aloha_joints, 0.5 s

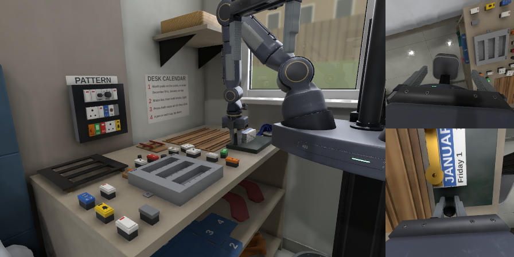R joints 49 27 -30 134 -8 2 97, 94 -446 816, -14 -4 -99, -32 95 0, 22. L joints -42 36 -5 73 -13 84 41, 444 -33 1147, 0 0 -100, 0 -100 0, 110. Torso joints 553. Base. Camera 777 249 1093, -53 -82 -21, -84 54 -3
[-0.737, 0.634, -0.089, 1.273, -0.224, 1.460, 0.709, 1.00, 0.858, 0.474, -0.524, 2.347, -0.144, 0.034, 1.693, 0.20, 0.553, 0.000, 0.000, 0.000]

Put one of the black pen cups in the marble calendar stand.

[-0.736, 0.632, -0.089, 1.273, -0.224, 1.461, 0.709, 1.00, 0.842, 0.456, -0.537, 2.351, -0.142, 0.049, 1.688, 0.12, 0.552, 0.000, 0.000, 0.000]
